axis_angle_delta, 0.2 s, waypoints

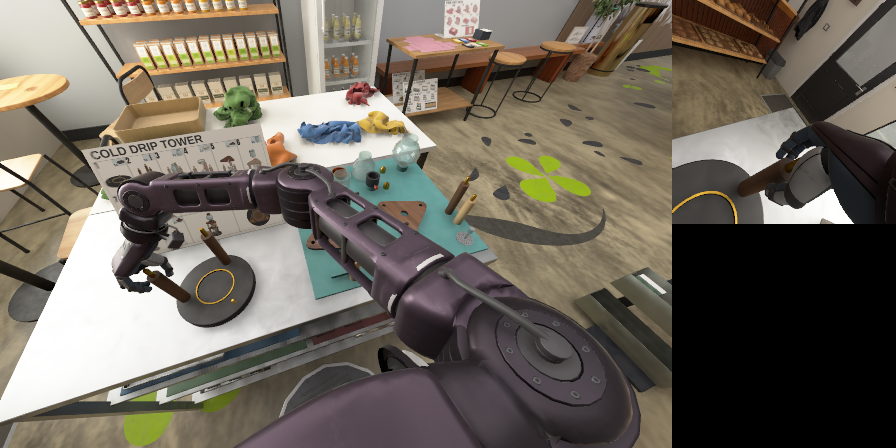R 469 203 956, 0 -1 -100, -22 98 -1, 30, tips 12 18 105, 20 61 105, 5 61 105, -8 34 52, -18 32 47. Base. Head -28 52. Camera 119 -36 1395, 55 -29 -78, -46 -89 0

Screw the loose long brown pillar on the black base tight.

position: 0.0 0.1 0.1; rotation: 0.01 -0.01 1.00 23.4; gripper: 2.0; thumb: 0.0 0.5 0.0; index: 0.0 -0.7 0.0; middle: 0.0 -0.6 0.0; ring: 0.0 -0.1 0.4; little: 0.0 0.1 0.3
base: 0.0 0.0 0.0
